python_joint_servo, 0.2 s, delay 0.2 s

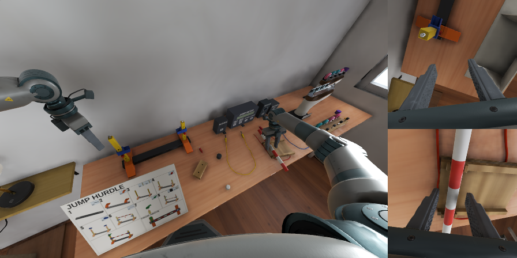R joints 45 51 -55 59 -121 90 3, 549 -618 37, -26 -18 -95, 3 -98 17, 50. L joints 107 62 -108 121 -85 85 13, 506 345 348, 0 1 -100, -68 -73 -1, 60. Torso joints 825. Base. Head -9 48. Camera 134 -12 788, 66 -10 -75, -15 -99 0
right.servo_j([0.790, 0.888, -0.968, 1.022, -2.113, 1.564, 0.059])
right.gripper.move(0.050)
left.servo_j([1.876, 1.091, -1.877, 2.103, -1.477, 1.476, 0.235])
left.gripper.move(0.060)
torso.move(0.825)
base.move(0.000, 0.000, 0.000)
head.move(-0.151, 0.840)

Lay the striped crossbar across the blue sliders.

right.servo_j([0.778, 0.888, -0.968, 1.022, -2.116, 1.545, 0.063])
right.gripper.move(0.010)
